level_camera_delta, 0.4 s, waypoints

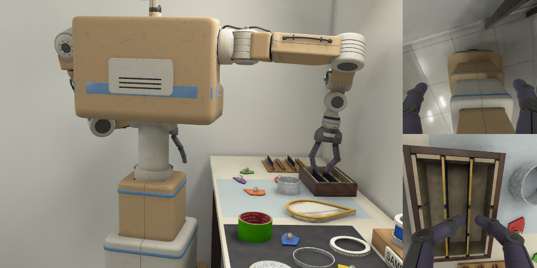R 423 396 1388, -11 99 -1, -99 -11 -4, 14, tips 0 -15 146, 0 15 147. L -129 426 1593, 0 100 0, 98 0 -20, 126, tips 0 75 146, 0 -74 147. Base. Camera 463, 0 20 98, 100 -2 0

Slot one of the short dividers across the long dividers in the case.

R433485621500502499501t500500500i500501500 L500500500500500500500 B500500500
